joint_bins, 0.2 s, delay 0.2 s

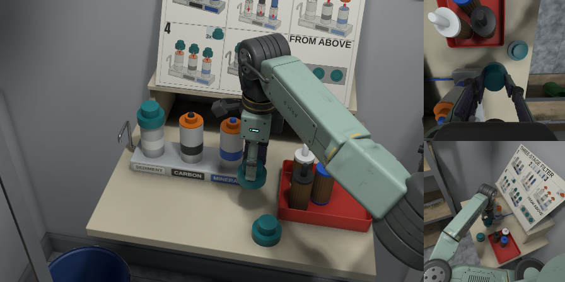R joints -83 112 70 121 61 95 -52, 583 102 123, 1 0 -100, -16 99 0, 39. Torso joints 558. Base. Camera 398 799 791, 28 -71 -65, -93 -38 1

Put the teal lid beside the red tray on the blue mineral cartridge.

149 135 125 106 123 139 57 75 128 128 128 128
